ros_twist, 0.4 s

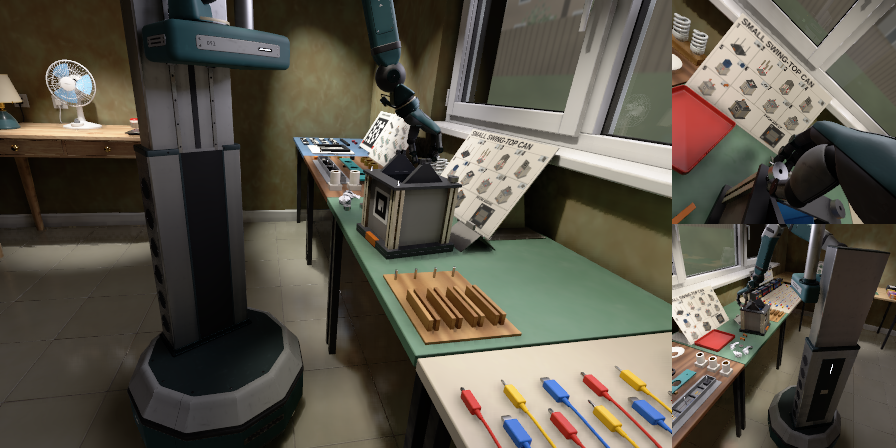R 399 450 916, 0 0 -100, 62 78 0, 18, tips 16 32 124, 24 65 125, 6 64 124. Base. Camera 959 -397 1095, -67 64 -36, 67 74 5

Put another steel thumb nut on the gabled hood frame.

twist: {linear: {x: -0.001, y: -0.002, z: -0.011}, angular: {x: 0.00, y: 0.00, z: 0.00}}
gripper: {position: 0.003}
thumb: {thumb_x: 0.000, thumb_y: -0.004, thumb_z: 0.000}
index: {index_x: -0.001, index_y: 0.002, index_z: 0.000}
middle: {middle_x: 0.000, middle_y: 0.000, middle_z: 0.000}
cmd_vel: {linear: {x: 0.000, y: 0.000}, angular: {z: 0.000}}
